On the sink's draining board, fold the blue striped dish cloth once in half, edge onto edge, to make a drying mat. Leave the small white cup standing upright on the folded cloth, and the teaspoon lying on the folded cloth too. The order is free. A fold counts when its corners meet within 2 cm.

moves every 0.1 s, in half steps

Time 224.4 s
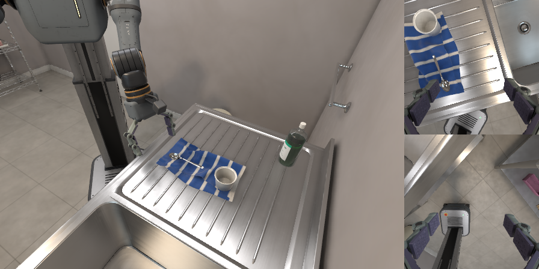C542 R366598322500600500404500472106e344569396 L474608363525594476431500428106e440594445

hold
hold
hold
L500498503
done
